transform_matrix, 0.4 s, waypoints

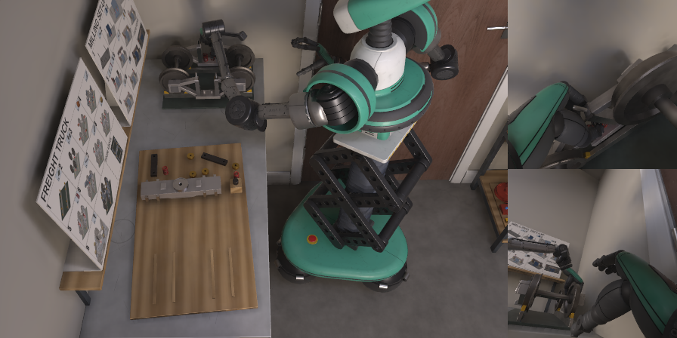R 363 -97 91, 70 69 -15, 29 -9 95, 96, tips 15 -12 123, 21 106 124, 4 106 125, -13 107 122, -28 104 102. L 643 52 84, 18 10 -98, -58 81 -2, 4, tips 17 -33 125, 17 -58 126, 6 -45 63, -11 -43 56, -22 -42 51. Base. Camera -365 1139 1299, 37 -48 -79, -80 -60 -1
right matrix: -0.649 0.288 0.704 0.363 0.714 -0.090 0.695 -0.097 0.263 0.954 -0.147 0.091; gripper: 0.096; thumb: 0.015 -0.012 0.123; index: 0.021 0.106 0.124; middle: 0.004 0.106 0.125; ring: -0.013 0.107 0.122; little: -0.028 0.104 0.102
left matrix: -0.792 -0.583 0.181 0.643 -0.574 0.812 0.101 0.052 -0.206 -0.024 -0.978 0.084; gripper: 0.004; thumb: 0.017 -0.033 0.125; index: 0.017 -0.058 0.126; middle: 0.006 -0.045 0.063; ring: -0.011 -0.043 0.056; little: -0.022 -0.042 0.051
base: 0.000 0.000 0.000

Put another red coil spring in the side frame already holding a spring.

right matrix: -0.649 0.287 0.704 0.363 0.714 -0.090 0.695 -0.097 0.263 0.954 -0.147 0.091
left matrix: -0.792 -0.583 0.182 0.644 -0.574 0.812 0.101 0.052 -0.206 -0.024 -0.978 0.076; gripper: 0.000; thumb: 0.019 -0.049 0.119; index: 0.019 -0.042 0.120; ring: -0.011 -0.043 0.055; little: -0.021 -0.042 0.051
